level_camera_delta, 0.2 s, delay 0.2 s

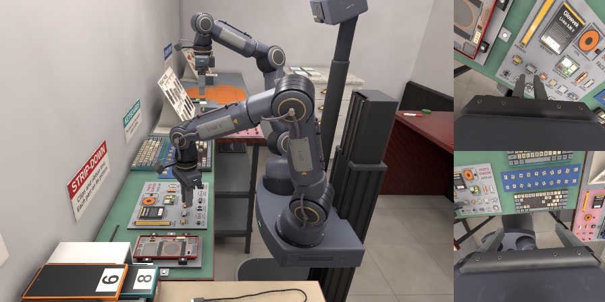R -83 280 1111, 0 100 0, -4 0 100, 110. L -104 547 757, 0 100 0, -53 0 85, 18. Base. Camera 604, 2 44 90, 100 -3 0

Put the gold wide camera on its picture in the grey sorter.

R500500500500500500500 L449500410500422500500 B500500500
